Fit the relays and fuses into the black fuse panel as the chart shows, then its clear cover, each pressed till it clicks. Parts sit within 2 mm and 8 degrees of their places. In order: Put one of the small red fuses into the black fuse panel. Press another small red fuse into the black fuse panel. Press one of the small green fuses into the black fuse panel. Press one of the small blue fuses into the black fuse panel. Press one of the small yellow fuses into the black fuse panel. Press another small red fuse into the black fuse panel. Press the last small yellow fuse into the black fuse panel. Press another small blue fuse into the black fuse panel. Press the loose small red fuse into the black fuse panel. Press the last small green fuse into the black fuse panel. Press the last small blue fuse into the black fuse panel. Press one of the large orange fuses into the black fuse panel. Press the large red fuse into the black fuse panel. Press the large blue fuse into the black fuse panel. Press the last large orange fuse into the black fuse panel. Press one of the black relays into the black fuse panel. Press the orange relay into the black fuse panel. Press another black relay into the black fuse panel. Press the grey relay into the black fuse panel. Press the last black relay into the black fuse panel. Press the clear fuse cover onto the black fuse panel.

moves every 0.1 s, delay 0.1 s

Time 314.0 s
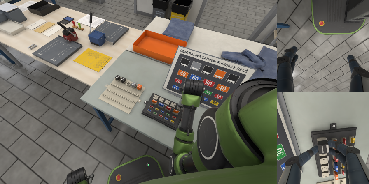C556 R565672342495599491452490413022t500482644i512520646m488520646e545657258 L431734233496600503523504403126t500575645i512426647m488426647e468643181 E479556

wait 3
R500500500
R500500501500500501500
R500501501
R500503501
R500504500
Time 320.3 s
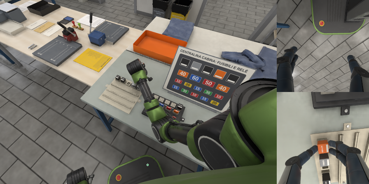C556 R503680383496600494451493413025t500480646i512522647m488522646e531650296 L431734233496600503523504403126t500575645i512426647m488426647e468643181 E479556

R500497499
R500493499t500525487i500476490m500477491
R500486499t500525488
R501478499
R505471496
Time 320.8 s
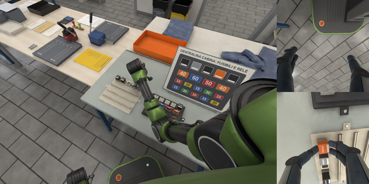C556 R503678383496600494451493413022t500483644i512521646m488522646e531649297 L431734233496600503523504403126t500575645i512426647m488426647e468643181 E479556

R513467491
R525471483
R538481475
R548491469499500500500
R552497465
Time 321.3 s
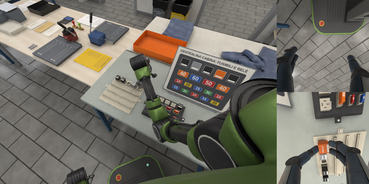C556 R509667378496600494451493413022t500483644i512521646m488522646e533650296 L431734233496600503523504403126t500575645i512426647m488426647e469643181 E479556

R553499464
R553500464499500500500
R553499464
R553499464498500500500
R552499464
